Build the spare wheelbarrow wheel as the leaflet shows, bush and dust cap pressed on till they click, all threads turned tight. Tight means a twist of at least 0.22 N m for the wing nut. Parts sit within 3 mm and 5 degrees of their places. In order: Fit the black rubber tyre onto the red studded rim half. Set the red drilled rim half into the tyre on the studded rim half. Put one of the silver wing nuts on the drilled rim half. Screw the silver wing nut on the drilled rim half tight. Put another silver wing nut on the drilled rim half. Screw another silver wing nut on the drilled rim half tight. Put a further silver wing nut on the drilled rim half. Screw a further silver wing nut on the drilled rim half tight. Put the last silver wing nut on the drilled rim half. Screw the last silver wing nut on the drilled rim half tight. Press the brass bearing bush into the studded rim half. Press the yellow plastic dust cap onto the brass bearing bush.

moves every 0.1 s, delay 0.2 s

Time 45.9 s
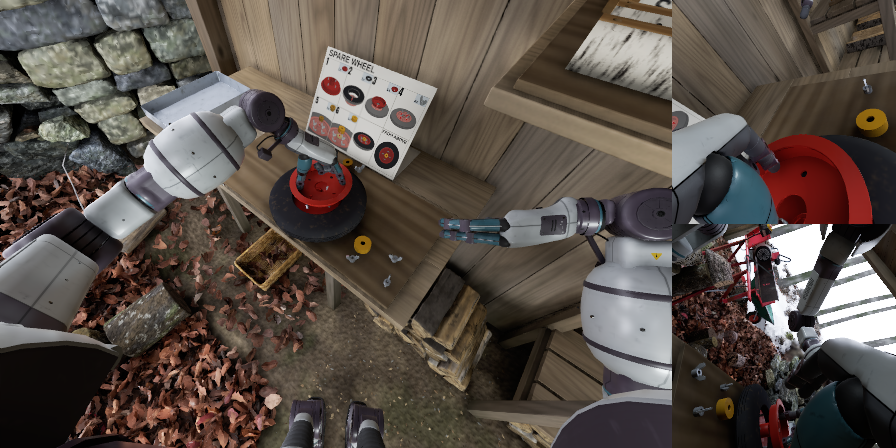C556 R573620327455569556411470465119t521486652i530630654m506630655e614641215 L487644380500600501400500491070t522501655i522377655m509446593e379604306 E505556

Lt502539484
hold
hold
hold
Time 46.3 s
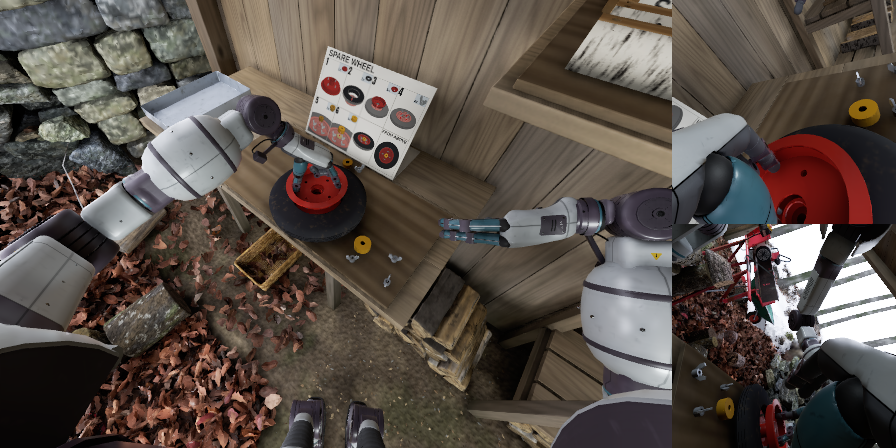C556 R573620327455569556411470465119t521486652i530630654m506630655e614641215 L486645381500600500400500492070t523501655i522377655m509446593e379604306 E505556

hold
hold
Lt501540484
hold
Lt501540484
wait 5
Lt500539485
hold
hold
hold
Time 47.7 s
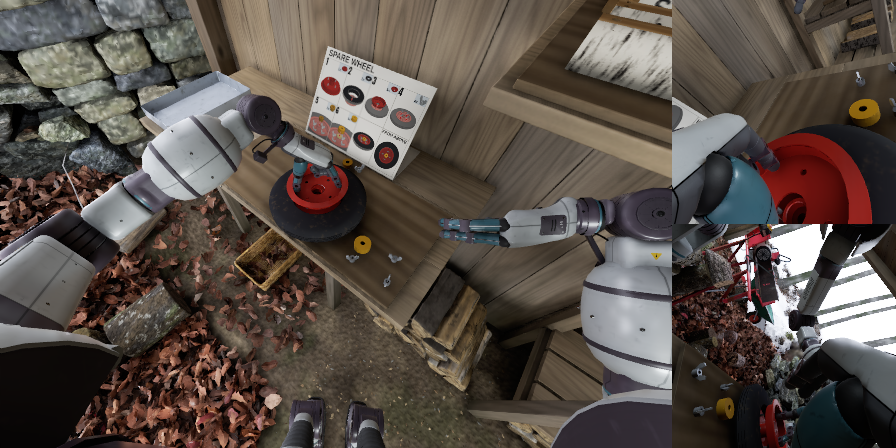C556 R573620327455569556411470465119t521486652i530630654m506630655e614641215 L486645381500600500400500492069t523499656i522375654m509446593e379604306 E505556

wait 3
Lt500540485
Lt500541484
hold
L500498499501500500500
L500497498501501501500t501542484
L500498497501502501500
L500499497501502501500t501543483i499462478
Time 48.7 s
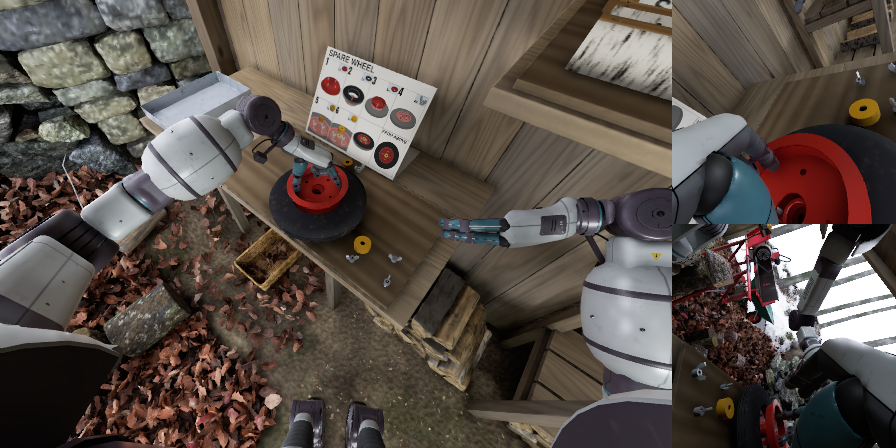C556 R573620327455569556411470465119t521486652i530630654m506630655e614641215 L486645380500600500400500492069t523499655i522375654m509446593e379604306 E505556

L500502498i499462478
L500504499t500545482
L500506500t501545481
L500508500t501546480
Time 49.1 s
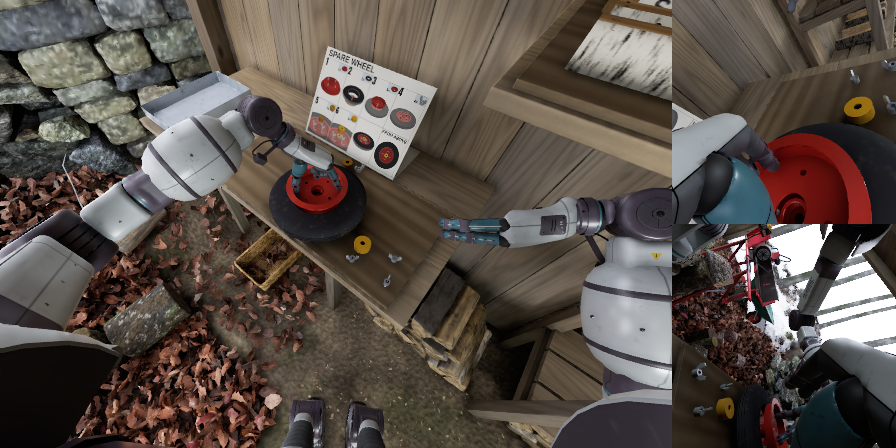C556 R573620327455569556411470465119t521486652i530630654m506630655e614641215 L486646380499600501400499494069t523500655i521375654m509446593e379604306 E505556

L500508500501500500500t501546480
L500509499t501547479
L500507500t501547478i500459477
L500507500t499547477i501460477
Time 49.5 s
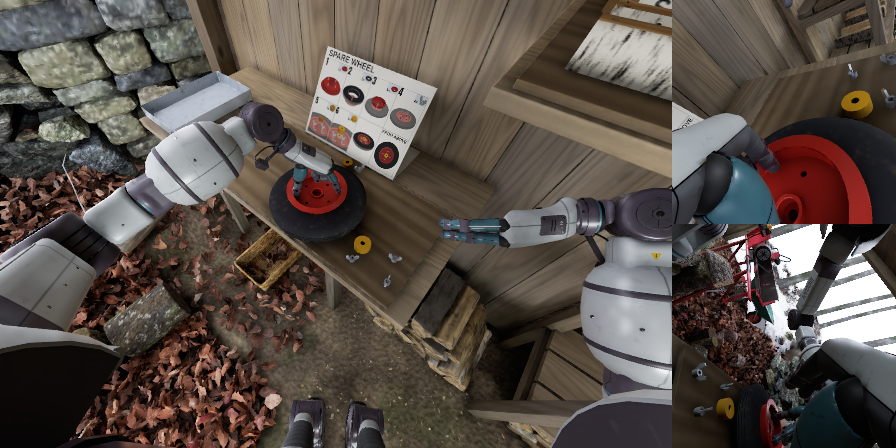C556 R573620327455569556411470465119t521486652i530630654m506630655e614641215 L486650380499600502400499494070t522501655i521377655m509446593e379605305 E505556

L500506500t500548477
L500505499t501548476
L500505499
hold
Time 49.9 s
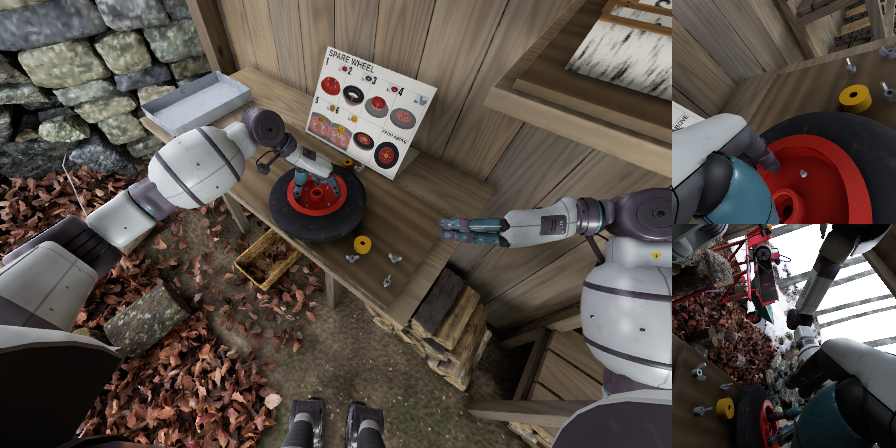C556 R573620327455569556411470465119t521486652i530630654m506630655e614641215 L486653380499600502400499494070t522502655i522378655m509446593e379607305 E505556

L500501500t501548477
hold
hold
Lt500548477
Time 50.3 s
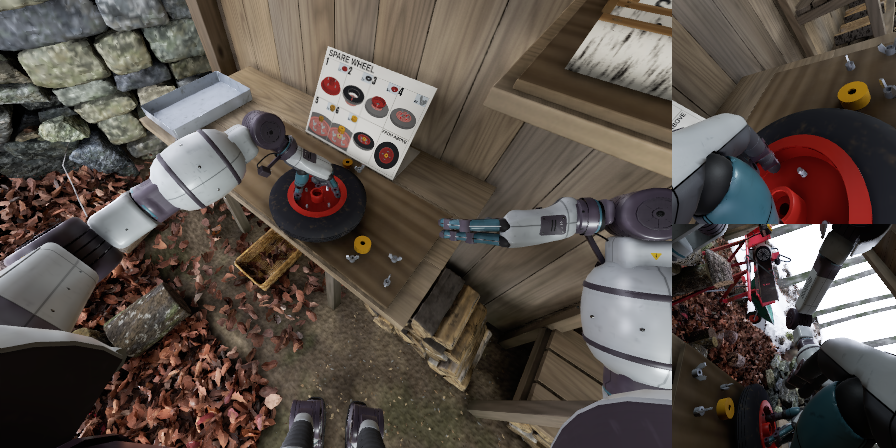C556 R573620327455569556411470465119t521486652i530630654m506630655e614641215 L486655380498600502400499494070t522502655i522378655m509446593e380607304 E505556

Lt499548477
Lt500548477
Lt501548477
hold
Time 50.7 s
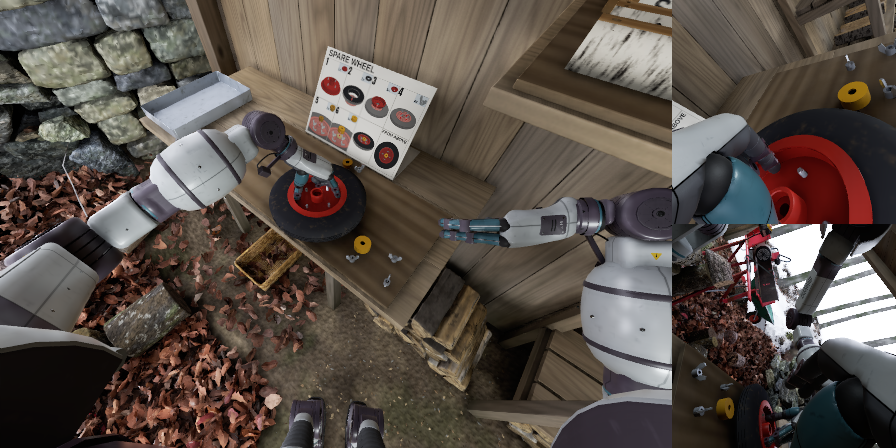C556 R573620327455569556411470465119t521486652i530630654m506630655e614641215 L486655380499600502400499494070t522503655i522378655m509446593e380607304 E505556

hold
Lt501548477
hold
Lt501548477
hold
Li500458477
hold
